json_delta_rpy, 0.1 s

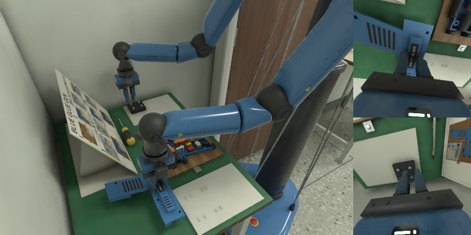R 545 -337 862, -1 0 -100, 99 11 -1, 18. L 565 132 847, 0 0 -100, -100 -7 0, 25. Base. Camera 660 542 1432, -28 -73 -62, -93 37 -1

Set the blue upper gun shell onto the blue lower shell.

{"left": {"position": {"x": -7.1, "y": 11.4, "z": 5.1}, "rotation": {"roll": 0.1, "pitch": 0.1, "yaw": -5.4}, "grip": 0.12}}
